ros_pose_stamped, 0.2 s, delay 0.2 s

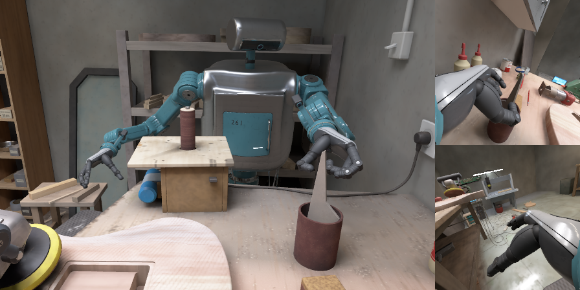R 439 -491 793, 65 52 -56, 66 -74 8, 96, tips 15 -12 123, 21 106 124, 4 106 125. L 823 124 1012, 70 -52 -48, -64 -75 -13, 26, tips 17 -18 107, 16 -75 108, 6 -43 74. Camera 1365 -36 1247, -95 -7 -32, -8 100 2
right_pose: {position: {x: 0.4392, y: -0.4909, z: 0.7929}, orientation: {x: -0.818, y: -0.330, z: -0.452, w: 0.136}}
right_gripper: {position: 0.0960}
right_thumb: {thumb_x: 0.0150, thumb_y: -0.0120, thumb_z: 0.1231}
right_index: {index_x: 0.0212, index_y: 0.1056, index_z: 0.1243}
right_middle: {middle_x: 0.0040, middle_y: 0.1063, middle_z: 0.1253}
left_pose: {position: {x: 0.8227, y: 0.1243, z: 1.0120}, orientation: {x: 0.796, y: -0.327, z: 0.494, w: 0.125}}
left_gripper: {position: 0.0260}
left_thumb: {thumb_x: 0.0166, thumb_y: -0.0182, thumb_z: 0.1066}
left_index: {index_x: 0.0162, index_y: -0.0752, index_z: 0.1078}
left_middle: {middle_x: 0.0057, middle_y: -0.0431, middle_z: 0.0738}

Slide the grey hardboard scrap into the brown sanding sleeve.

right_pose: {position: {x: 0.4392, y: -0.4909, z: 0.7926}, orientation: {x: -0.818, y: -0.330, z: -0.451, w: 0.136}}
left_pose: {position: {x: 0.7649, y: 0.1471, z: 1.0660}, orientation: {x: 0.796, y: -0.328, z: 0.493, w: 0.125}}
left_gripper: {position: 0.0261}
left_thumb: {thumb_x: 0.0167, thumb_y: -0.0178, thumb_z: 0.1066}
left_index: {index_x: 0.0168, index_y: -0.0750, index_z: 0.1076}
left_middle: {middle_x: 0.0057, middle_y: -0.0431, middle_z: 0.0739}
